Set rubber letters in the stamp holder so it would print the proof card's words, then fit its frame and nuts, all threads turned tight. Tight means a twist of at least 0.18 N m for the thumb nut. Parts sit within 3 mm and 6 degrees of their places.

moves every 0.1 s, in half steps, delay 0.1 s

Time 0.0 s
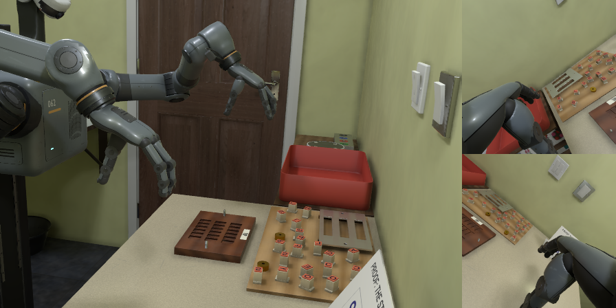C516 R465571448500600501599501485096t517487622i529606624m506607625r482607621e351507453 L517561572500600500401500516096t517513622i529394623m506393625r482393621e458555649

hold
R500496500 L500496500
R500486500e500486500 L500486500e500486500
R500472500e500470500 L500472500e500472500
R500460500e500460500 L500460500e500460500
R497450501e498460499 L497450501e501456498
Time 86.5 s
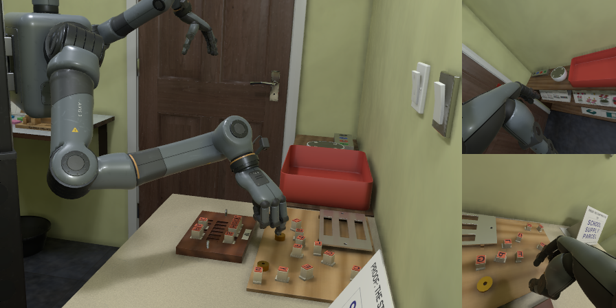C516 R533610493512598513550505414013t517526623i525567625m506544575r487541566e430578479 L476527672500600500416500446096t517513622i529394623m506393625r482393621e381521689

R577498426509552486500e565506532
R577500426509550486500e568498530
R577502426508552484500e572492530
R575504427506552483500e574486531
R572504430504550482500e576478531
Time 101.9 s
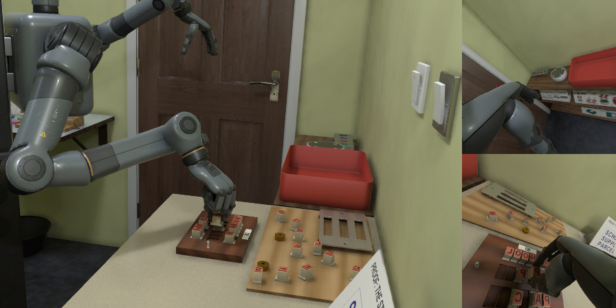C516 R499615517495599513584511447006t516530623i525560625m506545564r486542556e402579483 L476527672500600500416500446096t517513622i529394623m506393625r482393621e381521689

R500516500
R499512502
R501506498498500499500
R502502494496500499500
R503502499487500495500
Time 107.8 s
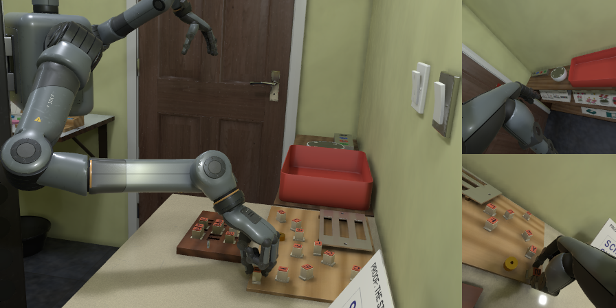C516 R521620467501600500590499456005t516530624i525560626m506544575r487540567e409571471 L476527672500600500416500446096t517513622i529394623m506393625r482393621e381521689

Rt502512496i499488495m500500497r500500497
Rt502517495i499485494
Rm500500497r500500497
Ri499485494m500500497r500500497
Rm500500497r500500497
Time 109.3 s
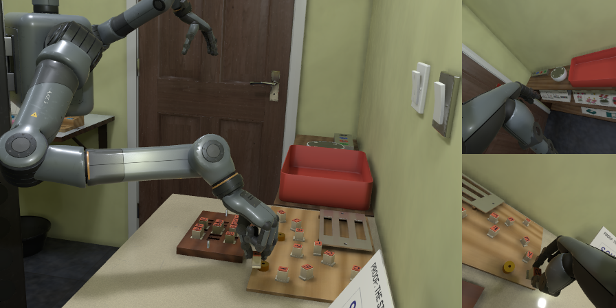C516 R519611470501600500595499468003t515532623i525559625m506544563r487542557e406566467 L476527672500600500416500446096t517513622i529394623m506393625r482393621e381521689

R462486571499426502500e466432458
R457490578502418501500
R454494581502416501500e482436466
R457498580502416501500e493478489
R459500581501416503500t505515495e510486491
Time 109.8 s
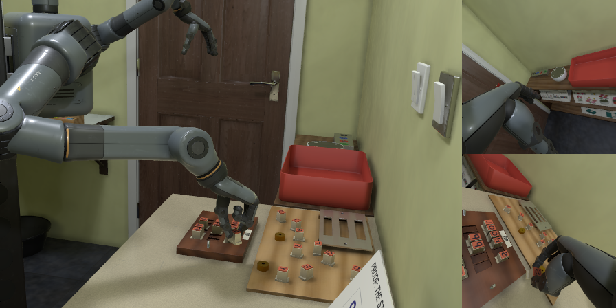C516 R507609491500600499591500541003t515532623i525559625m506545563r486543556e400552459 L476527672500600500416500446096t517513622i529394623m506393625r482393621e381521689

R459502579502418501500e523474483
R461508573500422500500
R471510553500442500500
R481510536501462503500
R490508518501482503500
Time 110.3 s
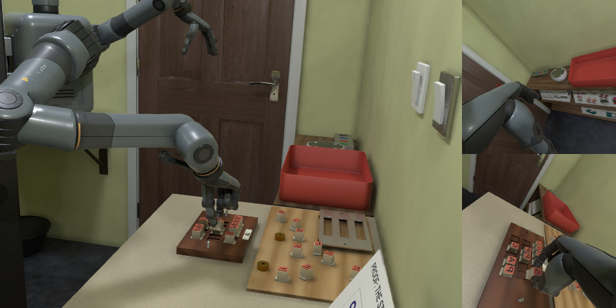C516 R498611508501600499552500585003t516533623i525559625m506545563r486543556e407547455 L476527672500600500416500446096t517513622i529394623m506393625r482393621e381521689

R499502504502494501500
R500500500
hold
R500502500499502502500
R503512503490508511500
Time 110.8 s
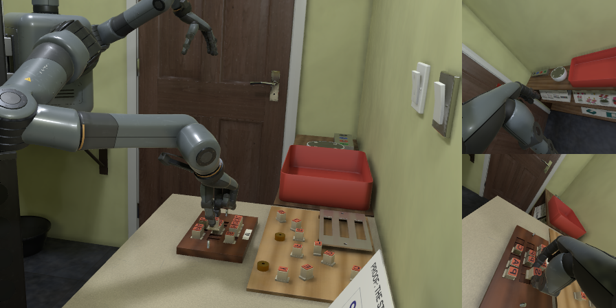C516 R498611508500600500550500587003t516533623i525559625m506545563r486543556e408547455 L476526672500600500416500446096t517513622i529394623m506393625r482393621e381521689

R504522506481514519500
R503526503485510514500
R501524503
R500518500
R498510499
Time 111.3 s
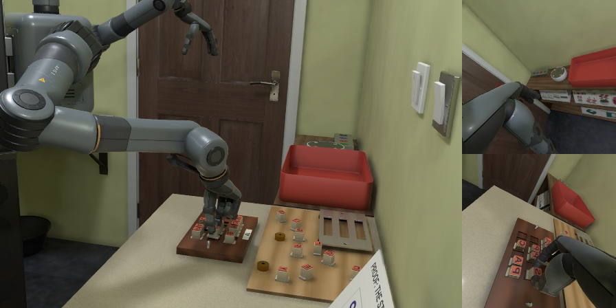C516 R498618509490599491555513583003t516533623i525559625m506545563r486543556e414547455 L476527672500600500416500446096t517513622i529394623m506393625r482393621e381521689

R502504501501500498500
R505502504503500497500
R500502500512500489500
R494504494519500483500
R492506493514500486500
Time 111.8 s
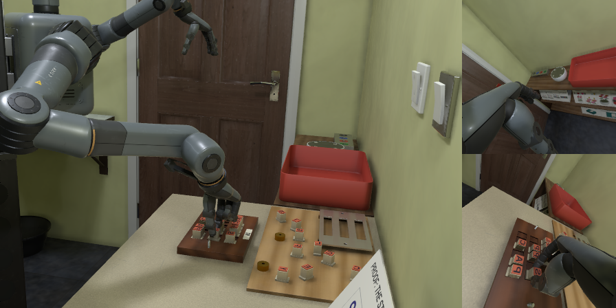C516 R499619509497600499556503583003t516532623i525559625m506545563r486543556e409549456 L476527672500600500416500446096t517513622i529394623m506393625r482393621e381521689

R495506496507500492500
hold
hold
hold
hold
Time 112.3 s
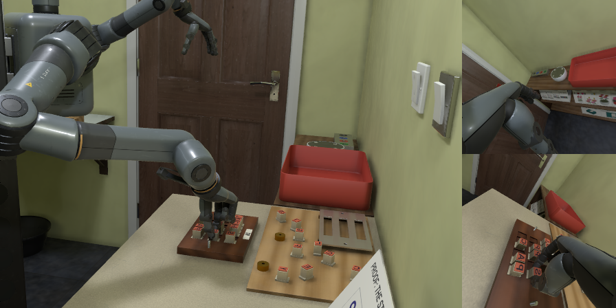C516 R498619508501600502556498583003t516532623i525559625m506545563r486543556e406549456 L476527672500600500416500446096t517513622i529394623m506393625r482393621e381521689

Rt503511497i499488496
Rt501504499i500496499
Rt500499500i500501500
Rt500499500i500501500
Rt500498500i500502500
Rt500498500i500502500
Rt500497500i500502500
Rt500499500i500502500m500500501
Rt501500500i500502500m500499505r500499505
Rt501500500m500500506r500497506
Rm500500506r500498507
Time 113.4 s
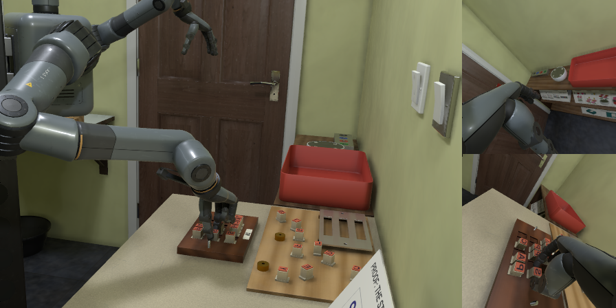C516 R498619508501600502556498583009t516529623i525564625m506544566r487542559e406549456 L476527672500600500416500446096t517513622i529394623m506393625r482393621e381521689

Rm500500506r500499505
R498500499m500500505r500500504
Rm500499504
R500498500
R500490500m500500501
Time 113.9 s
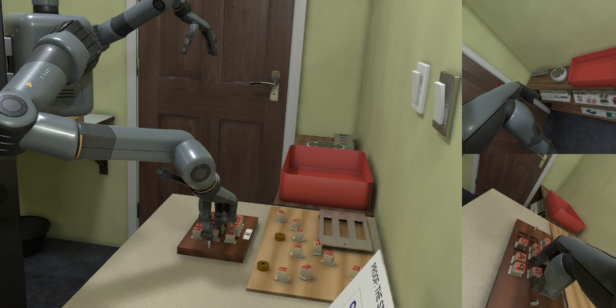C516 R498619508501600502556498583009t516528623i525564625m506544574r487540566e406549456 L476527672500600500416500446096t517513622i529394623m506393625r482393621e381521689

R500480500
R500474500
R501472498
R514474486
R528480470t500497501i500503500
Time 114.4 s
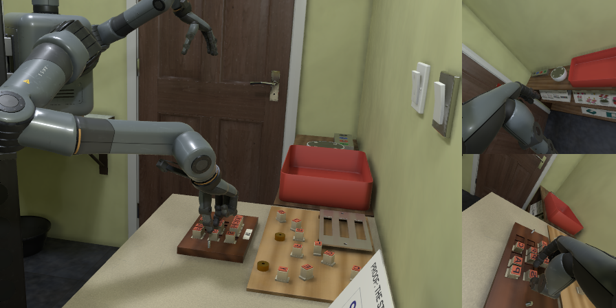C516 R498613508501600502556498583009t516528623i525564625m506544575r487540566e406547455 L476527672500600500416500446096t517513622i529394623m506393625r482393621e381521689

R548486447
R563488431
R570488423499500502500
R570492423
R569496425498500499500
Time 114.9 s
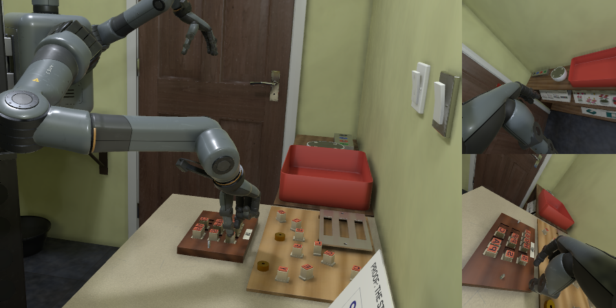C516 R514610491500600502555499583013t516526624i525567625m506544575r487540566e419548455 L476526672500600500416500446096t517513622i529394623m506393625r482393621e381521689

R569498425
R567502426497502501500
R561506430e566494511
R547508447
R531508466
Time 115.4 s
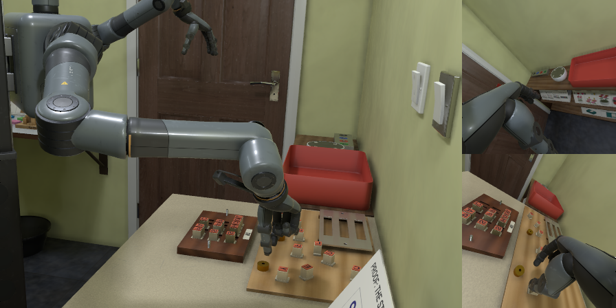C516 R532611471499600501556500583014t516526624i525567625m506544575r487540566e436548458 L476527672500600500416500446096t517513622i529394623m506393625r482393621e381521689

R514506484
hold
hold
hold
R501516503498502499500
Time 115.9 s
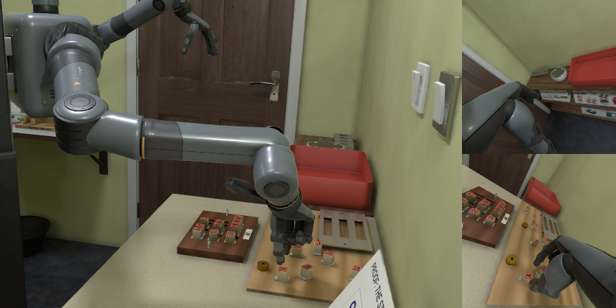C516 R535612468500600500556500583014t516526624i525567625m506544575r487540566e438548459 L476527672500600500416500446096t517513622i529394623m506393625r482393621e381521689

R503532503
R502536501
R500534500
R500524500
R500514500t501505500i500496500
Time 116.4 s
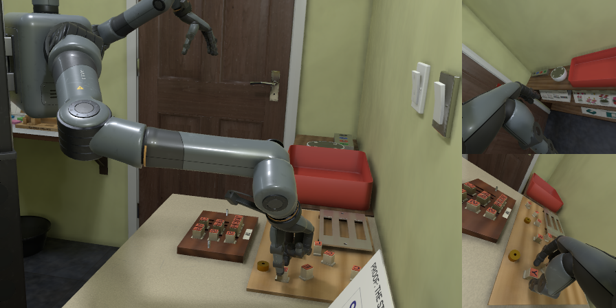C516 R535620469500600500557500582014t516526624i525567625m506544575r487540566e440552461 L476527672500600500416500446096t517513622i529394623m506393625r482393621e381521689

Rt500507500i499494500
Rt500507500i499494500
Rt500506500i499494500
Rt501502499i500497499
Rt501507498i499493498m500500499
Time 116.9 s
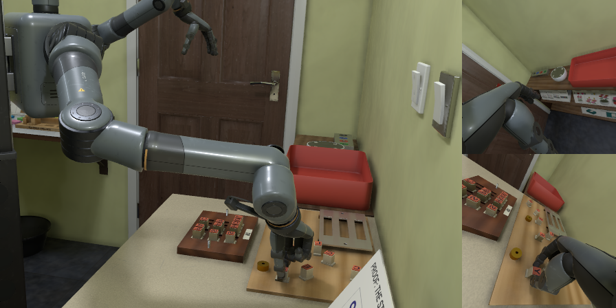C516 R535621469500600500557500582004t516532624i525562626m506544575r487540566e440552461 L476527672500600500416500446096t517513622i529394623m506393625r482393621e381521689

Rt502513496i499488495m500500497r500500497
Rt502517495i499484494
Rm500500497r500500497
Rm500500497r500500497
Rt504516495i499484494m500500497r500500497
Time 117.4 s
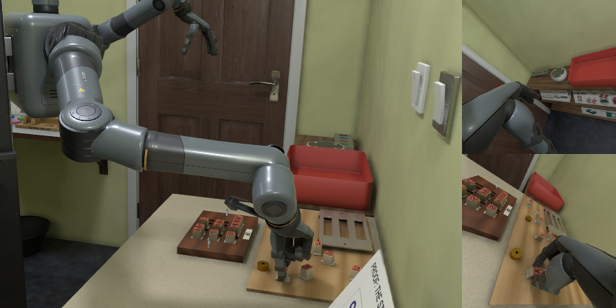C516 R535621469500600500557500582002t515534624i525560625m506544571r487540563e440552461 L476527672500600500416500446096t517513622i529394623m506393625r482393621e381521689

Rm500500497r500500497
hold
Rm500500497r500501497
hold
R498492499
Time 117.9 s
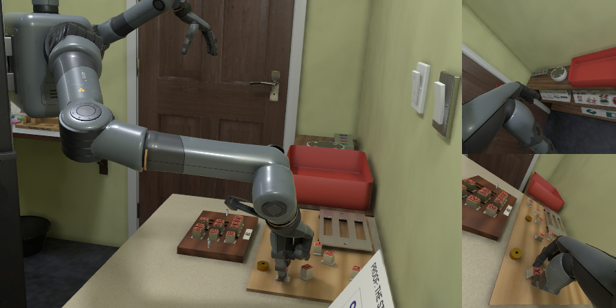C516 R535621469500600500557500582002t515534624i525560625m506544566r487541558e440552461 L476527672500600500416500446096t517513622i529394623m506393625r482393621e381521689

R498480499m500500497r500501499
R500468500
R499460504
R491466520
R479480541500500500500e469490487
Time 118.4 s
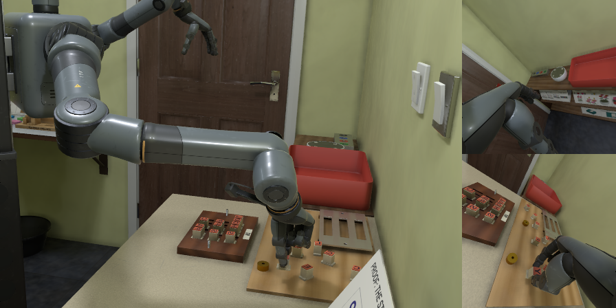C516 R534613470500600499557501582002t515534624i525560625m506544563r487542557e437549459 L476527672500600500416500446096t517513622i529394623m506393625r482393621e381521689

R467486569500498500500e461486484
R455486590500496500500
R451488602500496500500
R451492603500496500500t506516495m500501500r500501499
R451496603502496501500
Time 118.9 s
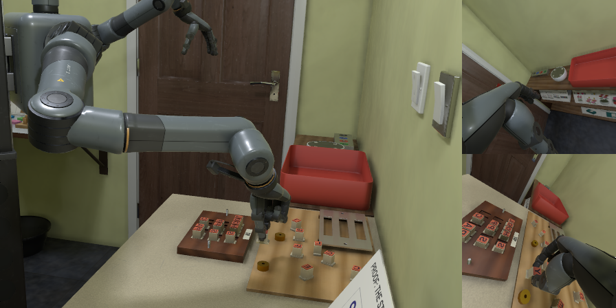C516 R523609494500600499554501584002t515534624i525560625m506544563r487542557e427547455 L476527672500600500416500446096t517513622i529394623m506393625r482393621e381521689

R451498602502496501500
R451500602500496500500
R452502600500496500500
R454504598
R456506593503496499500
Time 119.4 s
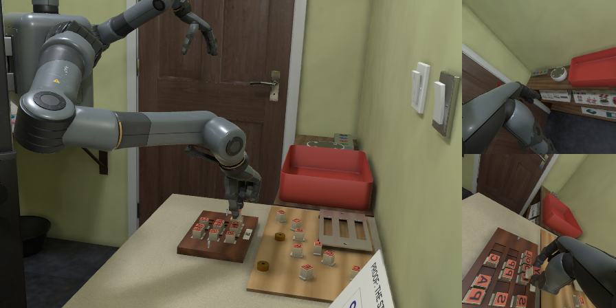C516 R509609522500600499552501586003t516533624i525560625m506545563r486543556e424548455 L476527672500600500416500446096t517513622i529394623m506393625r482393621e381521689

R466510571
R478510543500498500500
R491506520
hold
hold
